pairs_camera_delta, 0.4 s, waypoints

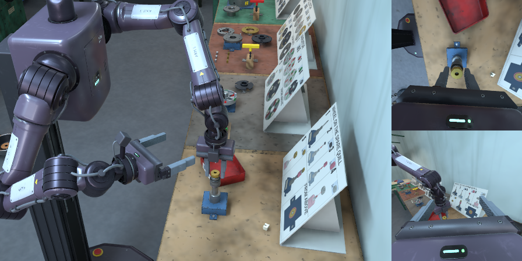R -50 45 1112, 79 -29 53, 61 45 -66, 110. L 61 132 1442, 1 82 58, 98 11 -18, 37. Base. Camera 1082, -1 -82 -57

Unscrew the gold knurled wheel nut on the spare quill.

R: position x=+0 y=+0 z=-1 rotation rx=-0.1 ry=+0.0 rz=+0.0 | L: position x=-1 y=+1 z=-1 rotation rx=+0.4 ry=+41.9 rz=+29.6 | base forward=+0 left=+0 turn_left=+0.0
